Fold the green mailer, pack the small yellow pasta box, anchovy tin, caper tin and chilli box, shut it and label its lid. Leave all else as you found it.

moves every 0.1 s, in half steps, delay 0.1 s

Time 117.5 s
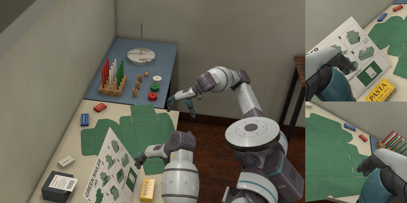C537 R554828659500600500408500539119t521486652i530630654m506630655e646819731 L518810536500600501592500462119t521514652i530370654m506370654e543820430

hold
E510500
E534500
E568500
E600500
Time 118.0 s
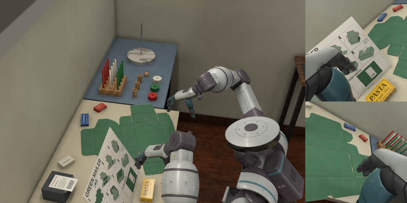C537 R554828659500600500408500539119t521486652i530630654m506630655e646819731 L518810536500600501592500462119t521514652i530370654m506370654e543820430

E620500
E623500
E608500
E578500
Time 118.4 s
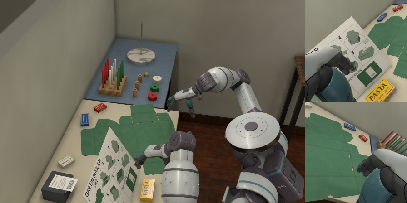C537 R554828659500600500408500539119t521486652i530630654m506630655e646819731 L518810536500600501592500462119t521514652i530370654m506370654e543820430

hold
hold
hold
hold
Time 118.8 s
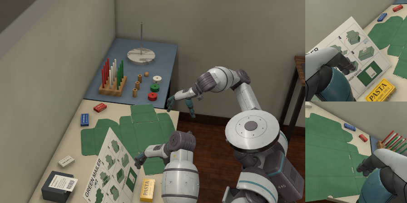C537 R554828659500600500408500539119t521486652i530630654m506630655e646819731 L518810536500600501592500462119t521514652i530370654m506370654e543820430

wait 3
Lm500501500
Li497500500m500518500
Li495500500m500549485
Li493500499m502566457
Li494500499m503553443
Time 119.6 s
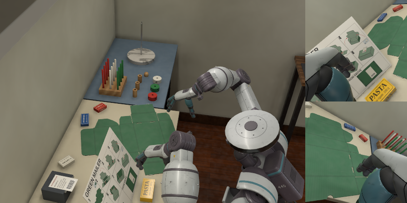C537 R554828659500600500408500539119t521486652i530630654m506630655e646819731 L518810536500600501592500462104t521514652i526371653m506407647e543820430

Lm503525456
hold
Lm500502494
hold
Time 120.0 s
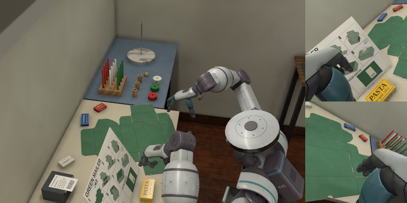C537 R554828659500600500408500539119t521486652i530630654m506630655e646819731 L518810536500600501592500462085t522514652i521371653m509445594e543820430

Lm500500499
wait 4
Ri499500500m500494500
Ri496500500m500465495
Ri493500499m501435470
Ri493500499m502437449
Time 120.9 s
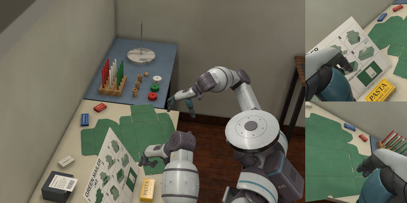C537 R554828659500600500408500539111t521486652i527629654m506607652e646819731 L518810536500600501592500462085t521514652i521371653m509446593e543820430

Rm503463447
Rm502488468
hold
Rm500499496
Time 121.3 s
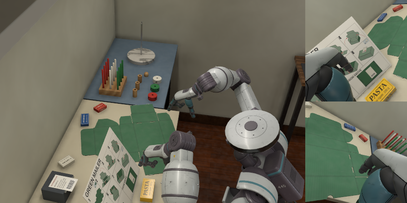C537 R554828659500600500408500539085t521486652i522629653m508555595e646819731 L518810536500600501592500462085t522514652i521371653m509446593e543820430

hold
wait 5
R500496500 L500496500
R500490500e492502500 L502490500e495498505
R502482499e488500499 L502484500e492494506
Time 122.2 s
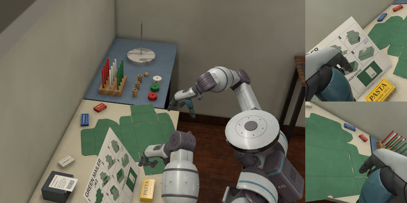C537 R554827659500600500408500539085t521486652i522629653m508554593e646819731 L518810536500600501592500462085t521514652i521371653m509446593e543820431

R502478499e490494498 L500476500e492488506
R502470500e495484497 L502468499e494480507
R502464500e495478495 L502464499e494476509
R500456500e495470495 L502458500e494470509
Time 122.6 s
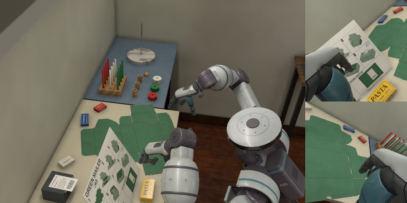C537 R554822659500600500408500539085t521486652i522629653m508554593e644816730 L519804536500600501592500462085t522514652i521371653m509446593e541816432

R500450498e494466492 L500450500e496464509
R500452498e496468493 L502452500e498464508
R500452500e499464494 L502454500500500502500e501462506
R500458500501500502500e505464495 L500458500e504462501
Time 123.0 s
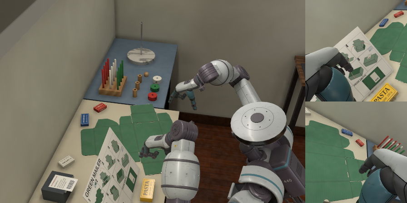C537 R554811659500600500408500539085t521486652i522629653m508554593e643808729 L519794536500600501592500462085t522514652i521371653m509446593e541808434

R500460500e505464495 L500460500e504462501
R500462500e503466495 L500462500e502466500
R500464500e503468495 L500464500e503468503
R500462500e506462493 L500462500e504464501
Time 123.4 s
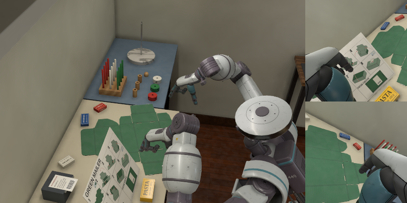C537 R554803659499600500408499539085t521486652i522629653m508554593e644801728 L519785536500600501592501462085t522514652i521371653m509446593e541801435

R500456500e506458493 L500458500e506460499
R500456500e506458493 L500456500e506458499
R500456500e506456493 L500456500e504456499
R500456500e504456493 L500454500e504456501
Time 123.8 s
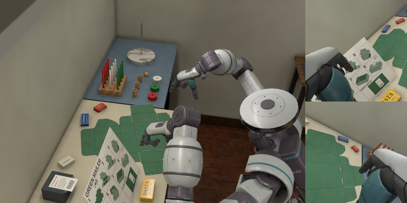C537 R555794659499600500408499539085t521486652i522629653m508554593e645792726 L519776536500600501592501462085t522514652i521371653m509446593e543792435

R500454500e503460495 L500454500e501458502
R500456500e503460495 L500458500e503462503
R500460502e505462495 L500460500e502462500
R498458500e503460495 L498458500e501462504
